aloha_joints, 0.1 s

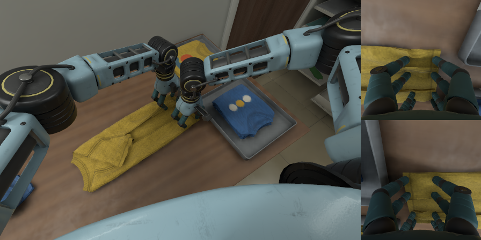R joints 94 39 -114 113 -98 68 141, 411 -121 19, 3 1 -100, -42 91 -1, 44, tips 19 -30 131, 19 30 131, -19 30 131, -19 -30 131. L joints 85 -7 -105 52 -83 76 -6, 504 -69 19, -4 -2 -100, 42 -91 0, 43, tips 18 29 131, 19 -29 131, -19 -29 131, -19 30 131. Torso joints 679. Base. Head -14 60. Camera 118 -18 542, 48 -12 -87, -25 -97 0
[1.479, -0.124, -1.832, 0.916, -1.450, 1.320, -0.111, 0.38, 0.018, 0.029, 0.131, 0.019, -0.029, 0.131, -0.019, -0.029, 0.131, -0.019, 0.030, 0.131, 1.647, 0.677, -1.995, 1.980, -1.705, 1.184, 2.457, 0.40, 0.019, -0.030, 0.131, 0.019, 0.030, 0.131, -0.019, 0.030, 0.131, -0.019, -0.030, 0.131, 0.679, 0.000, 0.000, 0.000, -0.250, 1.049]

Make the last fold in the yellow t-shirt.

[1.472, -0.130, -1.834, 0.903, -1.450, 1.318, -0.117, 0.39, 0.018, 0.030, 0.131, 0.019, -0.030, 0.131, -0.019, -0.030, 0.131, -0.019, 0.029, 0.131, 1.640, 0.672, -1.998, 1.972, -1.709, 1.179, 2.455, 0.39, 0.019, -0.030, 0.131, 0.019, 0.030, 0.131, -0.019, 0.031, 0.131, -0.019, -0.030, 0.131, 0.678, 0.000, 0.000, 0.000, -0.253, 1.048]
